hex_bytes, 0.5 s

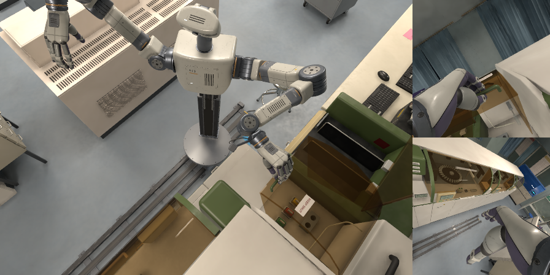R -460 652 619, 0 100 0, -17 0 -99, 96, tips 15 -12 123, 21 106 124, 4 106 125, -13 107 122, -28 104 102. L 251 856 221, 33 75 -58, -55 65 53, 0, tips 16 -41 123, 21 -55 125, 4 -50 125, -12 -51 121, -28 -57 109. Base. Camera 2374, -1 91 41, 100 1 0

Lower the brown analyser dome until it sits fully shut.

80080080080080080000080080080080080080080080080080080080080080080084328D68B7EE8127EEFFF80C7F87FC8008008007FD7F48008008008007FE80C7F9800800800
